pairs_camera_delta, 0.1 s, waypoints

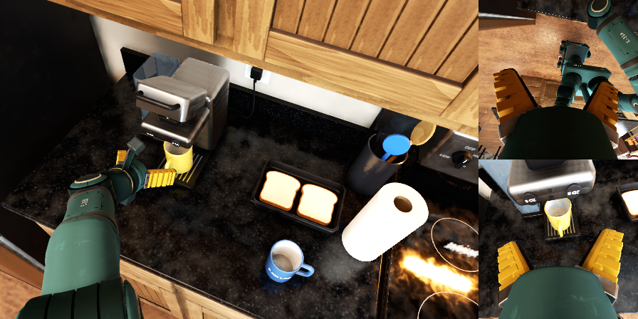R -214 14 744, 24 -28 93, 93 34 -14, 87. L -389 -32 311, -9 58 81, 93 34 -14, 87. Camera 820, 9 -58 -81

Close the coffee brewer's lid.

R: position x=+9 y=-72 z=-84 rotation rx=-0.2 ry=-0.2 rz=+0.1 grip=-43 | L: position x=+0 y=+0 z=+0 grip=+1
